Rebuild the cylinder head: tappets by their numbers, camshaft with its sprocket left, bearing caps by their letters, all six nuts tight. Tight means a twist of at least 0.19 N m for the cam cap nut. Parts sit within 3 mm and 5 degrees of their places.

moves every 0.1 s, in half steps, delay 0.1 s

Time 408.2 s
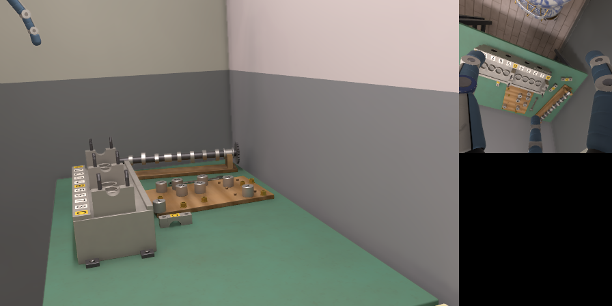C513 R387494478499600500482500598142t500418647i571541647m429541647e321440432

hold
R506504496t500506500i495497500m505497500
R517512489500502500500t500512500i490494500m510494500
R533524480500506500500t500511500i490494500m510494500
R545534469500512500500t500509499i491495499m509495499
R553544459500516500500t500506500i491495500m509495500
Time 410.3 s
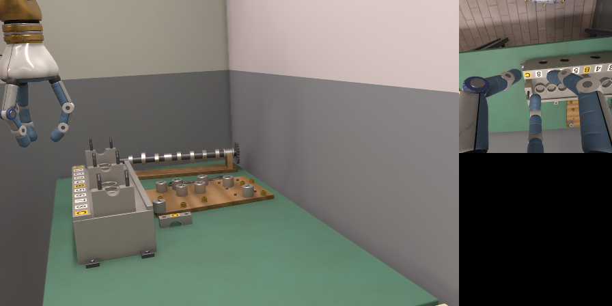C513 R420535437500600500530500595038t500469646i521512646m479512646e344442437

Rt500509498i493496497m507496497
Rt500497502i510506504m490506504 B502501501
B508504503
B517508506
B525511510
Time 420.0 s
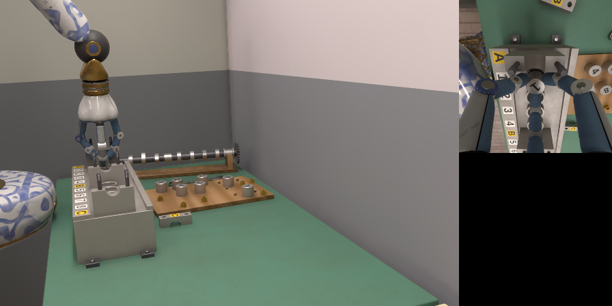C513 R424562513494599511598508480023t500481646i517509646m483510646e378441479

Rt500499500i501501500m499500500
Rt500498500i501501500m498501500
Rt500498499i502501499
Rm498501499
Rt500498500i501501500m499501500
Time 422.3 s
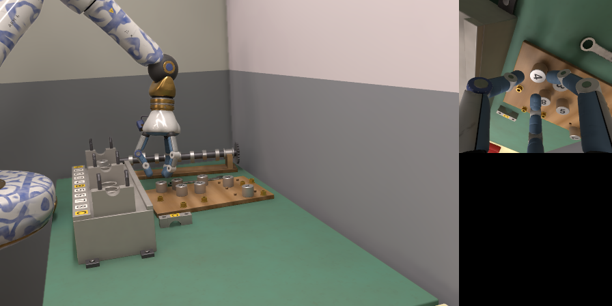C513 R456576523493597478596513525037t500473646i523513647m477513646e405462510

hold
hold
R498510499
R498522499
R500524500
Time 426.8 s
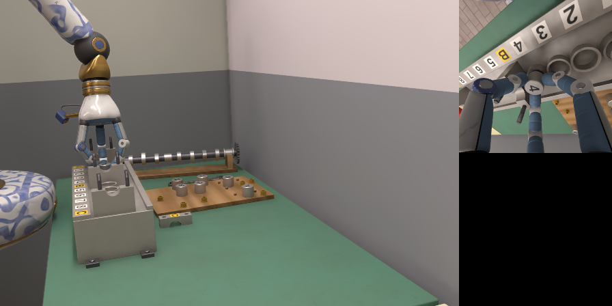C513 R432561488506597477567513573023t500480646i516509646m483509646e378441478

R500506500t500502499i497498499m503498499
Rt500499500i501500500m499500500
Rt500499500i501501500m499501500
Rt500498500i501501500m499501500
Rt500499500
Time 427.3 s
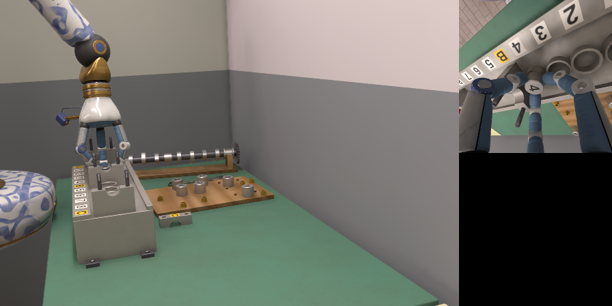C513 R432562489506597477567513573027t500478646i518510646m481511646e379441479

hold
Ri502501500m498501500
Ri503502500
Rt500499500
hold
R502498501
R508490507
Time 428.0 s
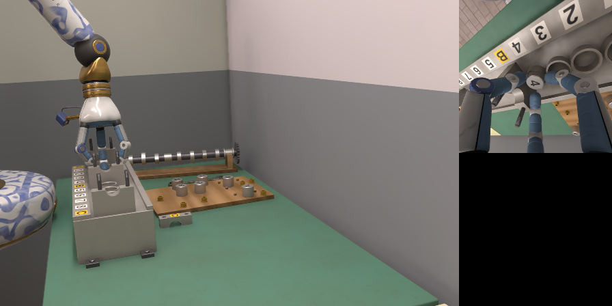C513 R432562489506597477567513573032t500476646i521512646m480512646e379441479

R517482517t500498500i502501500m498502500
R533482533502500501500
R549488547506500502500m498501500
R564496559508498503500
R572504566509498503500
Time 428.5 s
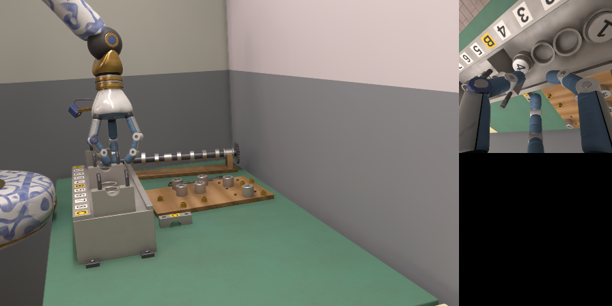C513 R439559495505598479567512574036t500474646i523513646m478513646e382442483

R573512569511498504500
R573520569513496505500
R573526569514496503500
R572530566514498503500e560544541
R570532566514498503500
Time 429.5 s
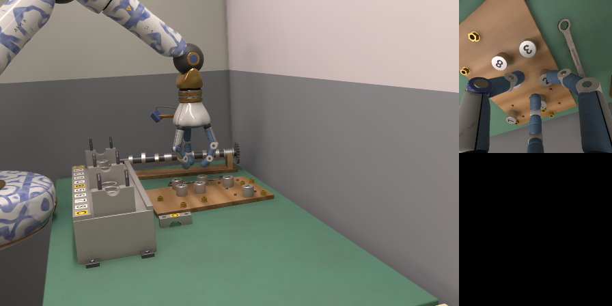C513 R477572530499600498563502578037t500474646i523513646m477513646e416466503

R511516510
hold
hold
hold
R501510498
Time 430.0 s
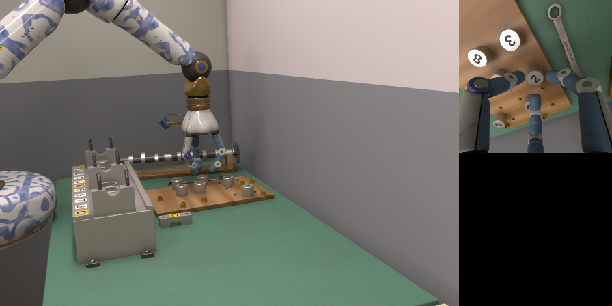C513 R481576533499600499563501578037t500474646i523513646m477513646e419470505

R501522498
R500524500
R500520500
R500512500
hold
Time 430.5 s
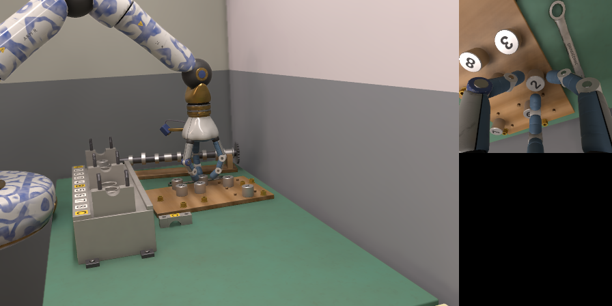C513 R481581533499600499563501578037t500474646i523513646m477513646e421472506

hold
Rt500501500i498499500m502499500
Rt500504500i496498500m504498500
hold
Rt500504500i496498500m504498500
Rt500503500i496498500m504498500
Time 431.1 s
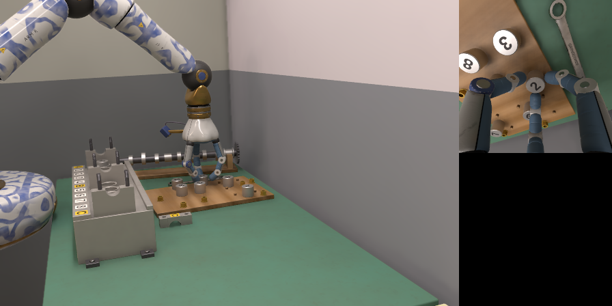C513 R481581533500600499563501578030t500477646i520511646m480512646e421472506

Rt500503500i496498500m504498500
Rt500499500i500499500m504498500
Rt500503499i495497498m504497498
Rt500507497i490494495m509495495
Rt500508497
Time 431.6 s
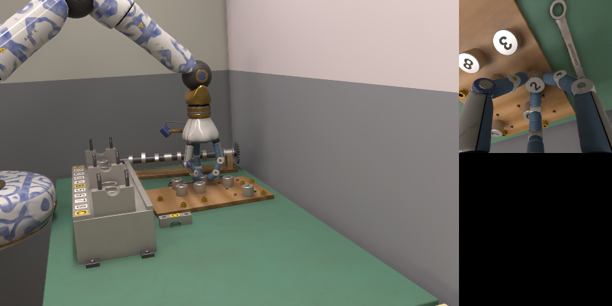C513 R481581533500600499563501578025t500478646i518510647m483510647e421472506

hold
hold
R498496499
R494484498
R488470493500498500500
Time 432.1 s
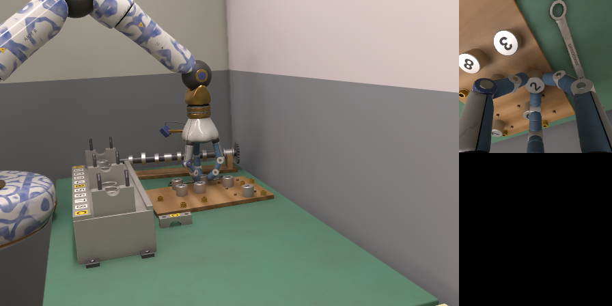C513 R481581533499600499563501578023t500480646i517510646m484509646e421472506

R470458483500490500500
R453450472500482500500
R438446465499474502500t500508497i489494495m509495496
R427448461499470502500t500509496i488494494m510494495
R420452456499466502500t500510496i487493493m511493494
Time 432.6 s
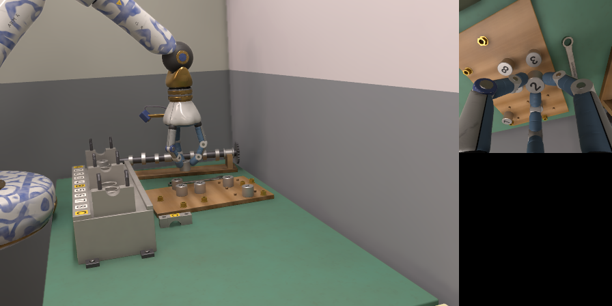C513 R469568527500600500550500587023t500480646i517510646m484509646e411460499

R419454454499466502500
R417460453499466502500
R415466452499466502500
R413474452499466502500
R415484452499468502500
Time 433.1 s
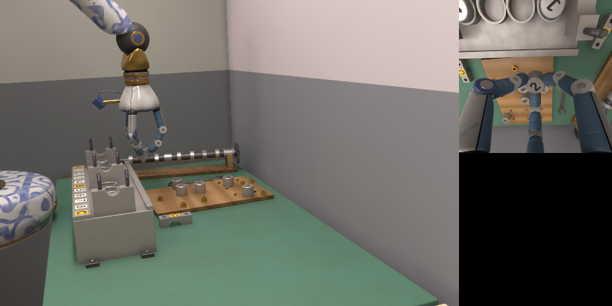C513 R445558515500600500520500598023t500480646i517510646m484509646e392446485

R423496455499474502500
R431504462497484501500
R450510474497492503500
R470512483
R488508491499500502500
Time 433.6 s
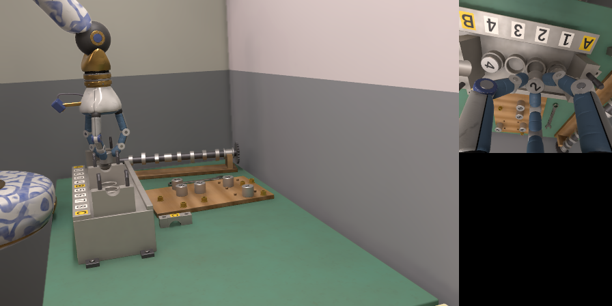C513 R427558506500600500503500600023t500480646i517510646m484509646e376441476

R496502499
hold
R500500500
hold
R500502500
R500506500498500499500
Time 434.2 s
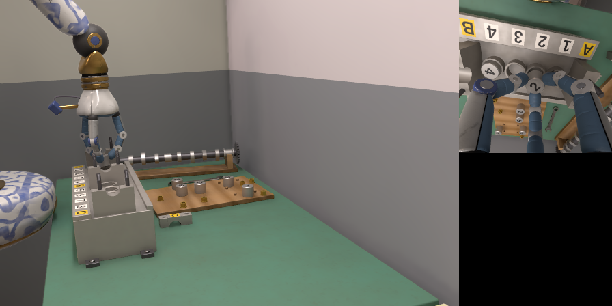C513 R426559505499600499503501600023t500480646i517510646m484509646e376441476

R500506500
R500506500i488492494m512494494
R500506500
R500508500
R500510500
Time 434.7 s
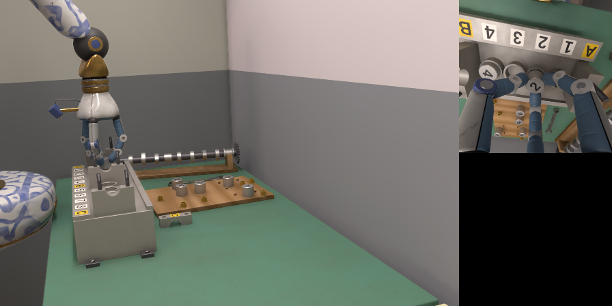C513 R426561505499600499503501600023t500480646i517509646m484509646e377441477

R500510500
R500510500
R500510500t500507497i491494496m509495496
Rt500502499i497498499m503498499
Rt500499500i501500500m499500500
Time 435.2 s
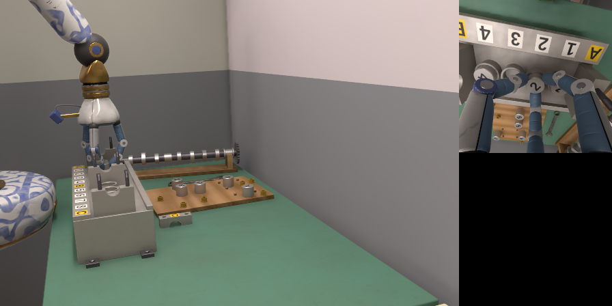C513 R426564505499600498503502600023t500480646i517510646m484509646e379441478

Rt500499500i501501500m499501500
Rt500498500i501501500m498501500
Rt500498500i501501499
Rt500498500
hold
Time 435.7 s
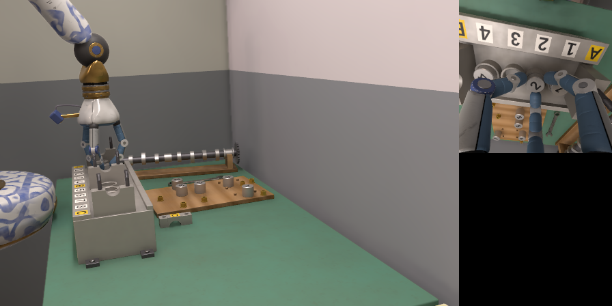C513 R426564505499600499503502600029t500477646i520511646m481511646e379441478

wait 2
R502484501
R507468505t500498501i503501501m496502500
R517460511i503502501
R533464520500504500500t500498500
R552480532500508500500
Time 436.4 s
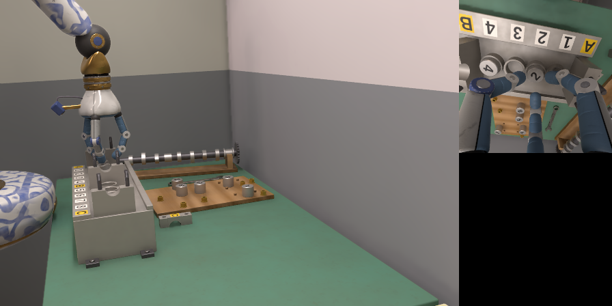C513 R428558506500600499503501600034t500475647i522512647m479512646e377441476

R568498541500512500500t500499500
R577518547500514500500
R580534548503514499500
R580546548503516499500
R577552547503516499500e573544556
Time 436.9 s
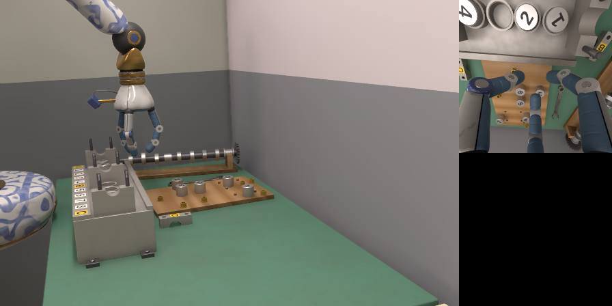C513 R447559517499600499514501599036t500474647i523513647m478513646e393446486

R566554541501514498500
R555554535501512498500
R538548524
R523538513
R511520506
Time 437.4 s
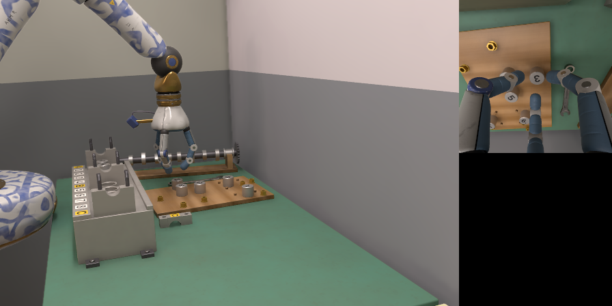C513 R464573527498600499525502597036t500474647i523513647m478513646e410458498

R502506501501502498500
hold
hold
R500510500
R500522500
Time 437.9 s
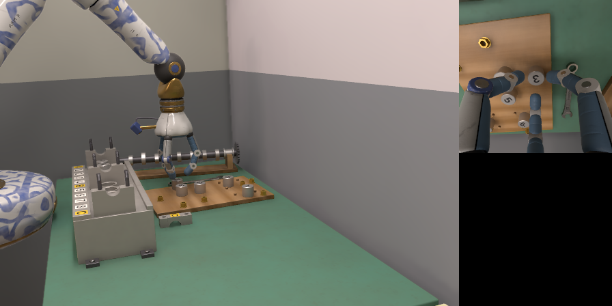C513 R465576527499600499526501597036t500474647i523513647m478513646e412460499

R502524501
R500520500
R499510502
hold
R500500500
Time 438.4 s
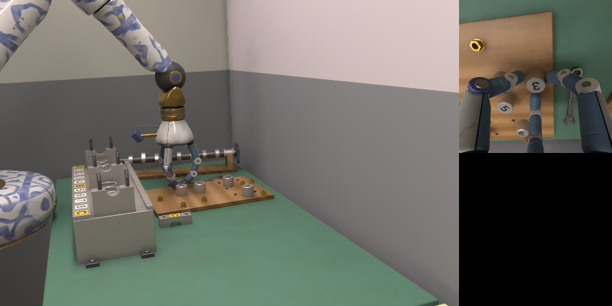C513 R465581527499600499526501597036t500474647i523513647m478513646e414462500

Rt500503500i497498500m502499500
Rt500505500i495497500m504498500
Rt500505500
Rt500505500i495497500m504498500
Rt500505500i495497500m504498500
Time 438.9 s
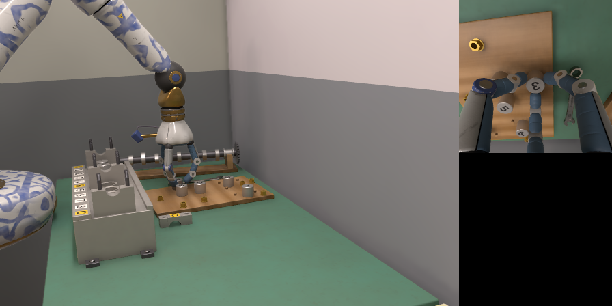C513 R465581527499600499526501597028t500479647i519511647m481511646e414462500

Rt500500499i499499500m504498500
Rt500503499i496497498m502498499
Rt500507497i491494495m507496496
Rt500510496i488493494m509495495
Ri489494495
Rt500508497
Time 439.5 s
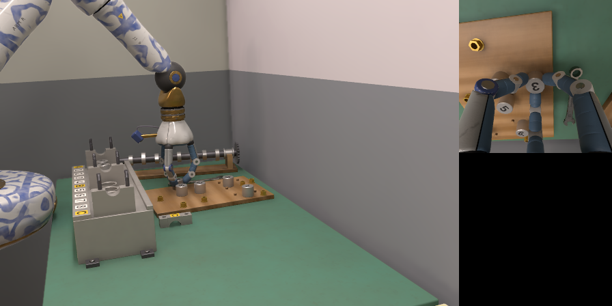C513 R465581527499600499526501597023t500480646i517510647m483510646e414462500

Ri490493495
R500496500
R498482499
R497464497
R488446487502498501500
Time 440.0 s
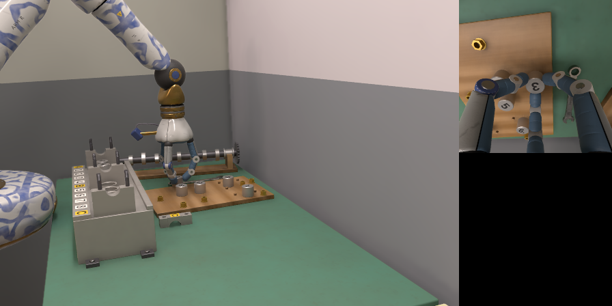C513 R465579527499600499526501597023t500480647i517510647m483510646e413461500

R477434477
R460434464500498500500
R447440453498496499500t500510496i488492494m511494495
R436452441t500511495i487491493m512493494
R428462434499496502500i486491492m513493494
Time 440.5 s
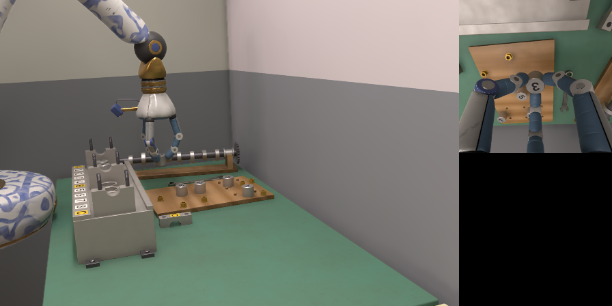C513 R455562519500600500523500597023t500481647i517510647m483510646e400450490

R425470431499496502500
R423478430499496502500
R429490436
R439500444499498502500
R457510459
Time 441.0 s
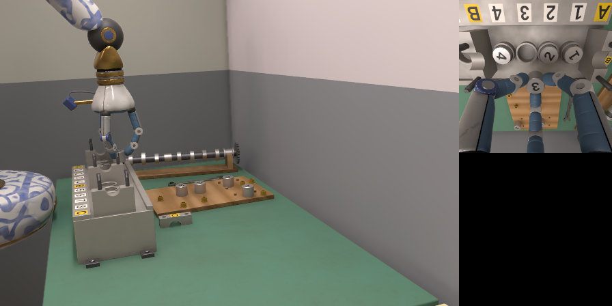C513 R434557501500600501521499598023t500481646i516510647m483510646e380441477

R475514476
R487510489t500509496i488492494m510494495
Rt500508497i490493495m508495496
hold
hold
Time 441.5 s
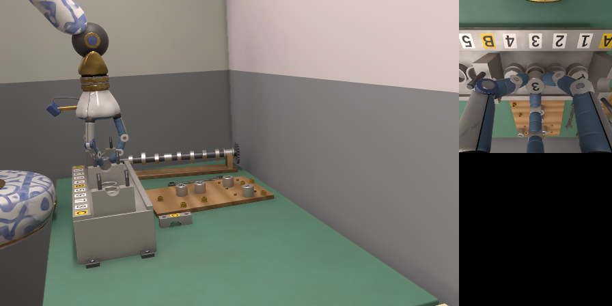C513 R429559497499600500520500598023t500481647i517510647m483510646e375440474

R500502500497494501500
R500504500497490501500
R500506500497492501500
R500506500
R500506500
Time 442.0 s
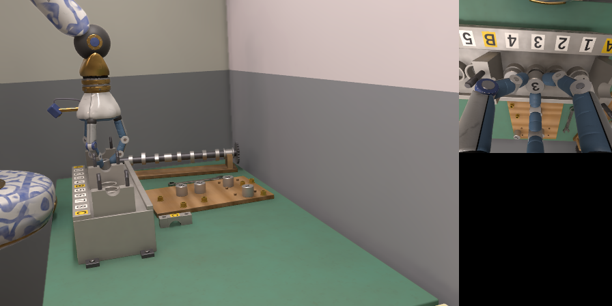C513 R429560497498600499515502599023t500480647i517510647m483510646e376440475

R500508500
R500508500
R500506500t500506497i493494496m507497497
Rt500502499i498498499m502499499
Rt500499500i500501500m499500500
